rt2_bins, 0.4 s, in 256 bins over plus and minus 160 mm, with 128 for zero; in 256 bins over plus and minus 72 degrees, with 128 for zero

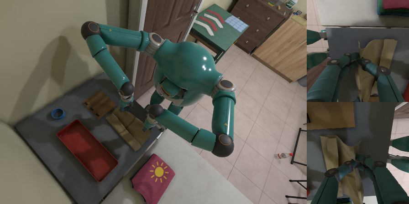R 366 -163 80, -3 1 -100, -99 12 3, 0, tips 0 -8 146, 12 3 148, -12 3 147. L 382 20 87, -1 1 -100, 99 -15 -1, 0, tips 0 7 145, 12 -5 147, -12 -5 147. Base. Camera 692 68 924, -49 -13 -86, -56 81 20

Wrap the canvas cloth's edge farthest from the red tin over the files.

0 175 121 153 128 130 128 254 128 128 128 128 128 128 128 128 128 179 120 160 129 131 128 255 128 128 128 128 128 128 128 128 128 128 128 128
